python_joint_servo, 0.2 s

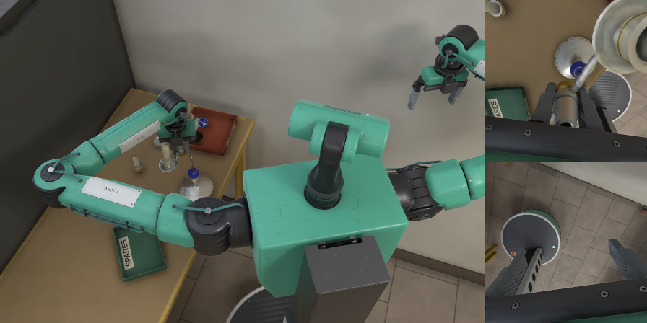R joints 17 113 7 126 -58 96 -144, 354 -415 1231, 0 0 -100, 0 -100 0, 110. L joints 89 65 -90 122 -91 89 51, 481 304 1018, 0 0 -100, -10 -100 0, 28. Torso joints 676. Base. Camera -460 257 2207, 58 -9 -81, -17 -98 -1
right.servo_j([0.289, 1.968, 0.130, 2.205, -1.004, 1.670, -2.511])
right.gripper.move(0.110)
left.servo_j([1.554, 1.132, -1.576, 2.127, -1.594, 1.553, 0.897])
left.gripper.move(0.028)
torso.move(0.676)
base.move(0.000, 0.000, 0.000)

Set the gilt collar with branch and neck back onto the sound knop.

right.servo_j([0.291, 1.967, 0.129, 2.206, -1.004, 1.671, -2.510])
left.servo_j([1.552, 1.086, -1.568, 2.156, -1.591, 1.560, 0.962])
left.gripper.move(0.000)
